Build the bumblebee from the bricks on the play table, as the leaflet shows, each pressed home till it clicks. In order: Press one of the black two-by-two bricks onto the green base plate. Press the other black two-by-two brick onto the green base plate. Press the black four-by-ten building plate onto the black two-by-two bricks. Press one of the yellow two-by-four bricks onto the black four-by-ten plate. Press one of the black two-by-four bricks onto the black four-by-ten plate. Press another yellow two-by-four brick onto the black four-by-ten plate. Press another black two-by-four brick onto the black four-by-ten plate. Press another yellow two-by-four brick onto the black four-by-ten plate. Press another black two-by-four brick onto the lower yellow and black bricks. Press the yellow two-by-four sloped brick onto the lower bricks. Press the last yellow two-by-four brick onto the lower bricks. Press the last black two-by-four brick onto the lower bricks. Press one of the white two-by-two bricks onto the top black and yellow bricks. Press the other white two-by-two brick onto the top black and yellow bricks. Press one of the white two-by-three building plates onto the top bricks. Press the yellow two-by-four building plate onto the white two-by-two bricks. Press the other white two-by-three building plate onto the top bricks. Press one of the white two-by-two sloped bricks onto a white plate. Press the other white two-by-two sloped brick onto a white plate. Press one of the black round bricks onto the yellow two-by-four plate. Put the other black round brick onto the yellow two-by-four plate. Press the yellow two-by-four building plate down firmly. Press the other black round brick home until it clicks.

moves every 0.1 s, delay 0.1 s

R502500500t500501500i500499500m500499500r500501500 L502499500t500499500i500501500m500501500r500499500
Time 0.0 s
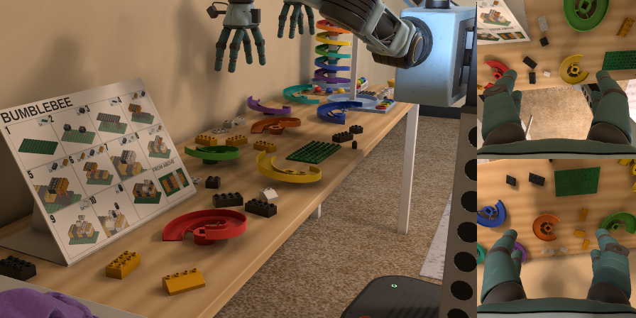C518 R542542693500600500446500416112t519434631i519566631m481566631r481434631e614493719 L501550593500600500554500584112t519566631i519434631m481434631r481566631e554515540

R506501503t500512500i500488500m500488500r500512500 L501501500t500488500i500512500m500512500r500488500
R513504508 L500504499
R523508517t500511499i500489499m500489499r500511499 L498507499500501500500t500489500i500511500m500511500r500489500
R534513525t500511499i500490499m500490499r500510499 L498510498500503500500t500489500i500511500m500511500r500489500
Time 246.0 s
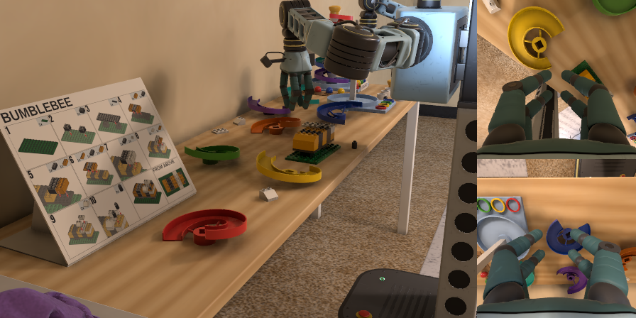C518 R609578767498600500457499410040t518472631i519528631m481527631r481473631e682550764 L535579614503600503465498594013t519514631i519485631m481486631r481514631e559539542

L479497453498484502500
Re499500500 L483498461498490501500e521506491
L488498471
L492499480
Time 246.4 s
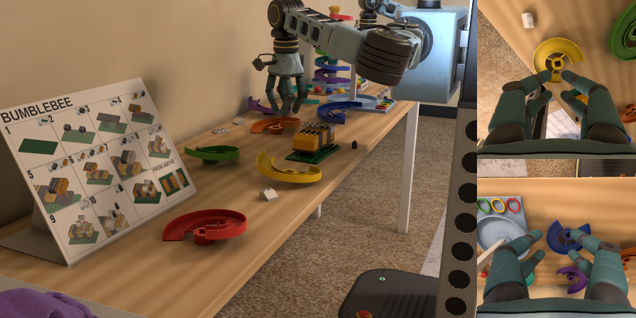C518 R609578767498600500457499410040t518472631i519528631m481527631r481473631e682550764 L527578596501600502445499583013t519514631i519485631m481486631r481514631e571541535

L496500489499499500500
hold
hold
hold
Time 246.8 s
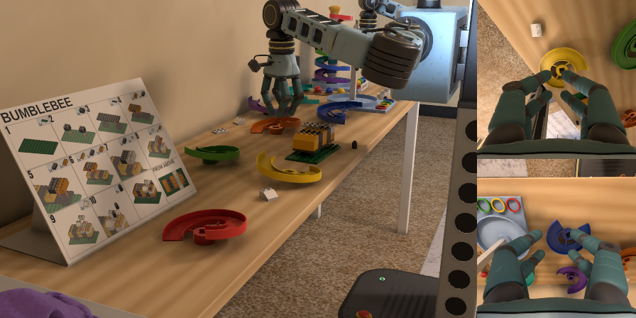C518 R609578767498600500457499410040t518472631i519528631m481527631r481473631e682550764 L525578591501600502443499582013t519514631i519485631m481486631r481514631e574542534

hold
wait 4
B502502503
B506509513
B513519526
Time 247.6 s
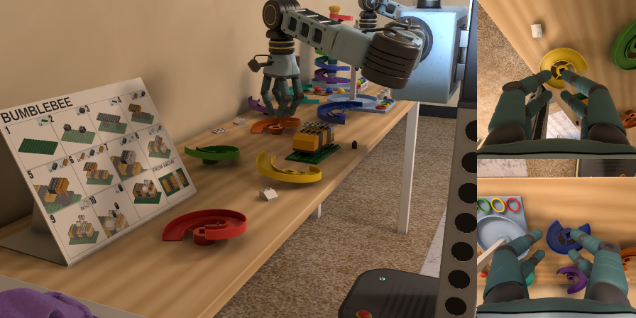C518 R609578767498600500457499410040t518472631i519528631m481527631r481473631e681550764 L525578591501600501443500582013t519514631i519485631m481486631r481514631e573542534

B520530540
B526539551
L497502498 B529547561
B532552568
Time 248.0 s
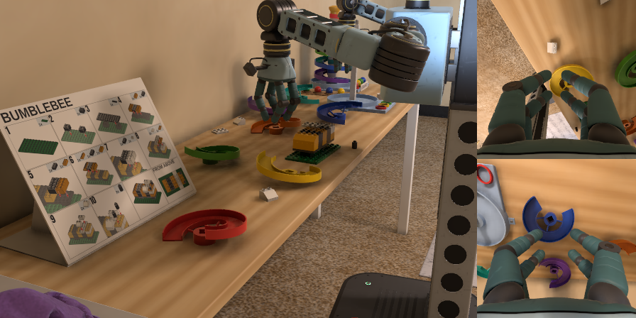C518 R589578759498600500465499406040t518472631i519528631m481527631r481473631e656550761 L521578575501600501436500577013t519514631i519485631m481486631r481514631e574542521

B534554572
B534555572
B533554570
B531550566
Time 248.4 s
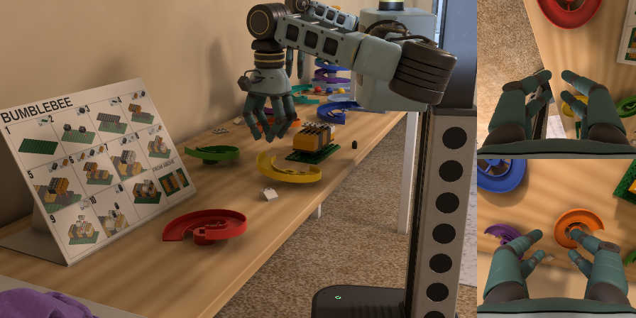C518 R545578731498600499485499401040t518472631i519528631m481527631r481473631e609550747 L516578538501600502422500562013t519514631i519485631m481486631r481514631e579542495

B528544559
B523536549
B518527537
B512517523
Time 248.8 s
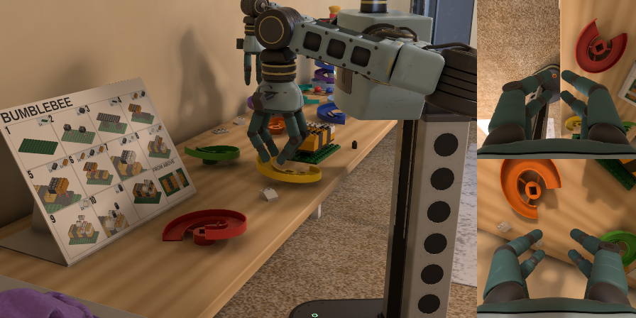C518 R508578695499600500506500400040t518472631i519528631m481527631r481473631e573550728 L519578500501600502411500545013t519514631i519485631m481486631r481514631e589542474

B505507509
hold
hold
hold
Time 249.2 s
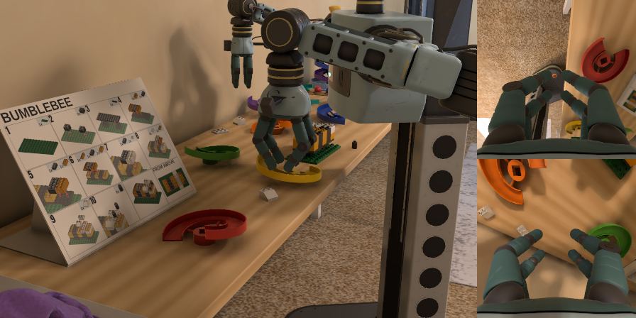C518 R501578687499600499510500400040t518472631i519528631m481527631r481473631e565550722 L520578492500600502409500541013t519514631i519485631m481486631r481514631e591542470

hold
hold
hold
hold
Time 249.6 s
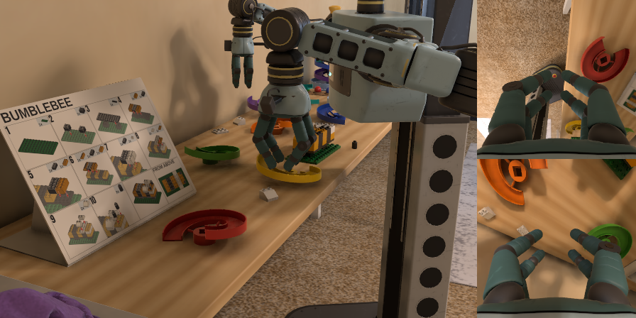C518 R502578687498600499510499400040t518472631i519528631m481527631r481473631e565550722 L520578493500600502409500541013t519514631i519485631m481486631r481514631e591542470

R496501493t500499500i500501500m500502500r500499500
R489503484500499500500
R479505470500495501500
R471507460500491501500r500499500
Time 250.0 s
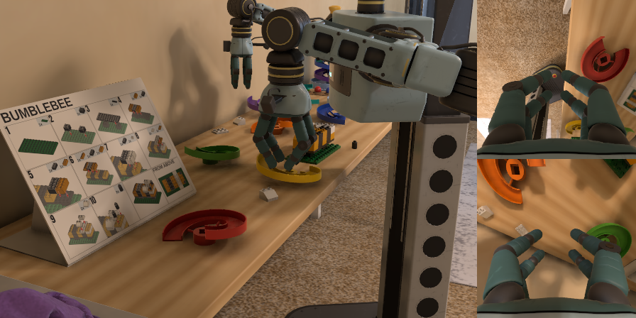C518 R501578686498600499510499400040t518472631i519528631m481528631r481473631e563548723 L520578493500600502409500541013t519514631i519485631m481486631r481514631e591542470

R464508451499484503500
R459510445499477504500
R458510442498472505500
R457510440498470505500e442468473
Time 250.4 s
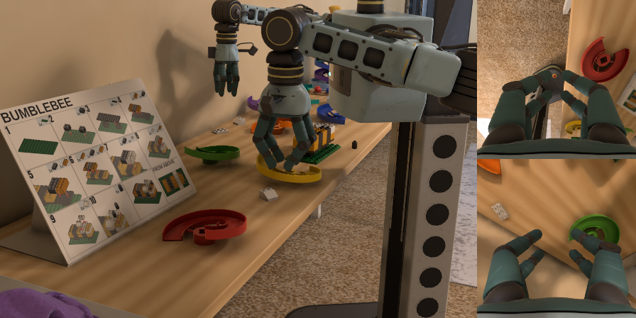C518 R488582669497600499527500404041t518471631i519529631m481529631r481472631e546536720 L520578493500600502409500541013t519514631i519485631m481486631r481514631e591542470

R457510441497470505500e445471467
R457510441496469505500
R457511441496469504500
R457511441496469504500
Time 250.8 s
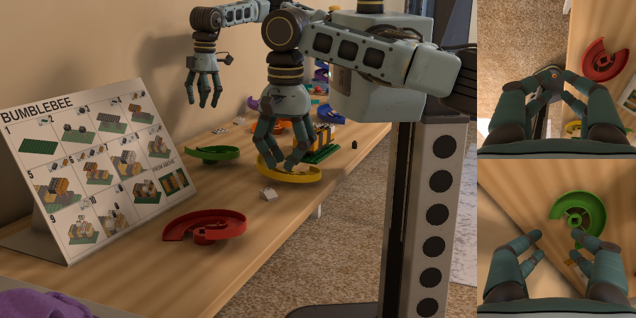C518 R475585650494600496556500417041t518471631i519529631m481529631r481472631e526526709 L520578493500600502409500541013t519514631i519485631m481486631r481514631e591542470

R456512441496469504500
R457513441495469504500
R457514442495470504500
R458516443495472504500
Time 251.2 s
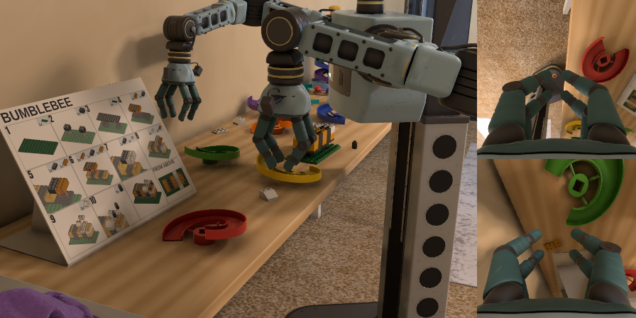C518 R457590626495599489586499448041t518471631i519529631m481529631r481472631e509525691 L520578493500600502409500541013t519514631i519485631m481486631r481514631e591542470

R462520449496478503500
R468524456497484503500
R478528470498490502500
R487529482
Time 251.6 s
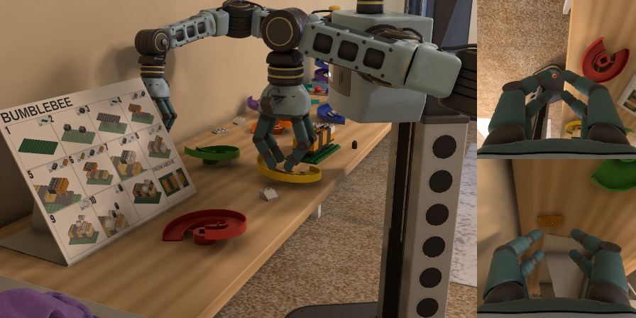C518 R444597607497599483597498475041t518471631i519529631m481529631r481472631e499532671 L520578493500600502409500541013t519514631i519485631m481486631r481514631e591542470

R494526493499498502500
R498520499
R500512501
hold
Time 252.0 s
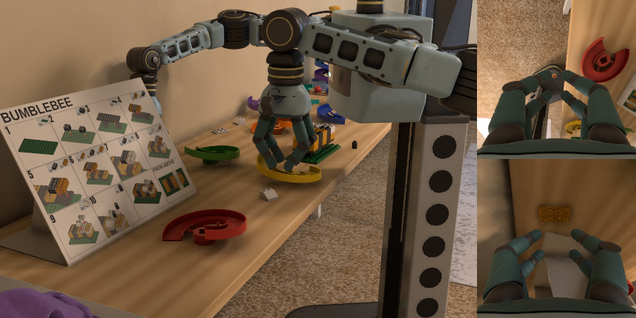C518 R440606602497598482598499480041t518471631i519529631m481529631r481472631e497538664 L520578493500600502409500541013t519514631i519485631m481486631r481514631e591542470

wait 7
R501499501
hold
hold
R500506502
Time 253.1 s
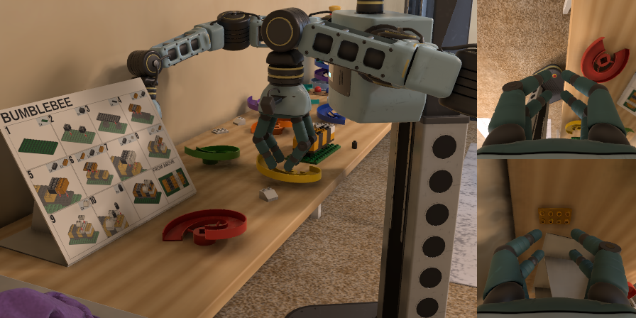C518 R440608602496598482598500480041t518471631i519529631m481529631r481472631e497538664 L520578493500600502409500541013t519514631i519485631m481486631r481514631e591542470

R500514503500501500500
R499520503500502500500
R499522503
R500519503499502500500
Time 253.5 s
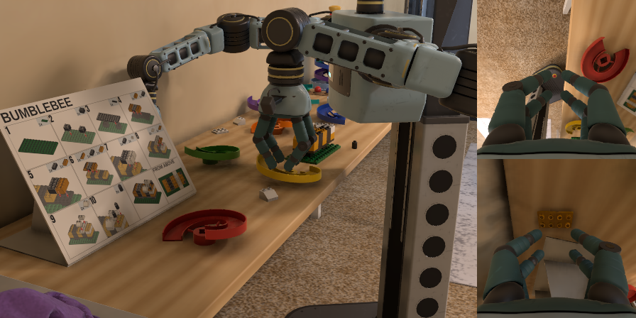C518 R440612603496598482598500479041t518471631i519529631m481529631r481472631e497540664 L520578493500600502409500541013t519514631i519485631m481486631r481514631e591542470

R501516502
R501511502
R501508501
hold
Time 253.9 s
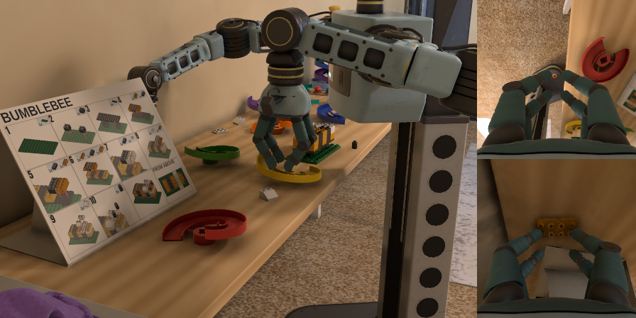C518 R439618603496598481597499477041t518471631i519529631m481529631r481472631e497544663 L520578493500600502409500541013t519514631i519485631m481486631r481514631e591542470

hold
hold
Rt500505500i500494500m500495500r500505500
hold
Rt500505500i500499500r500505500
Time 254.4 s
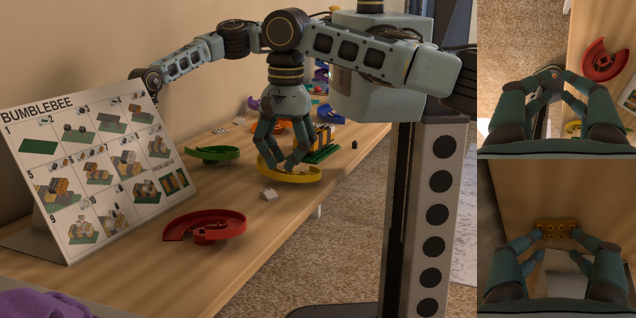C518 R439619603496598481597500477040t518472631i519529631m481528631r481472631e497544663 L520578493500600502409500541013t519514631i519485631m481486631r481514631e591542470

Rt500501500m500496500r500505500
Rt500503499i500495498r500503499
Rt500508498i500486497m500490498r500510497
Rt500514496i500478493m500483494r500517494
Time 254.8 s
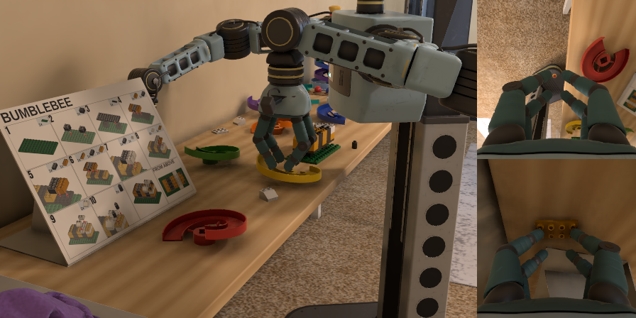C518 R439619603496598481597500477037t518474631i519527631m481523631r481478631e497544663 L520578493500600502409500541013t519514631i519485631m481486631r481514631e591542470

Rt500515495i500476492m500482493r500518493
Rm500488495r500512495
Rm500495498r500505498
Rm500498499r500502499
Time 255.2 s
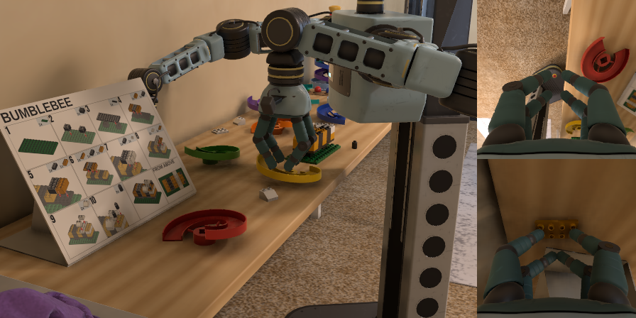C518 R439619603496598481597500477036t518474631i519526631m481507626r481494625e497544663 L520578493500600502409500541013t519514631i519485631m481486631r481514631e591542470

hold
hold
R501493501
R501484501
R503473501t500512497i500480494m500501500r500499500
